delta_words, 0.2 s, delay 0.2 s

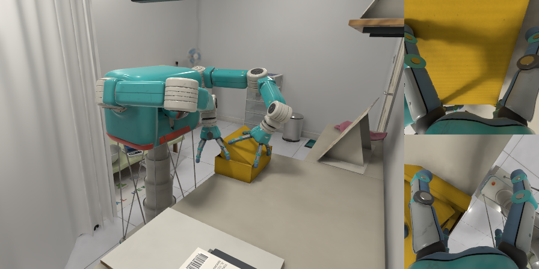R 54 445 963, 13 98 -12, -67 18 72, 126, tips 0 -83 117, 83 0 117, 0 83 117, -81 0 118. L 201 431 985, -43 86 26, 89 36 26, 126, tips 0 95 107, 100 0 105, 0 -98 106, -94 0 111. Base. Camera 1327, 1 34 94, 100 -2 0

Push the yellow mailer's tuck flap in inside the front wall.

R left 4 up 5 away 4 tipaway 1 cw 1 tipright 2t500500500i500500500m500501500r488500493 L left 2 down 14 away 3 tipnear 3 tipright 6t500500500i492500507m500504503r497500497 B500500500
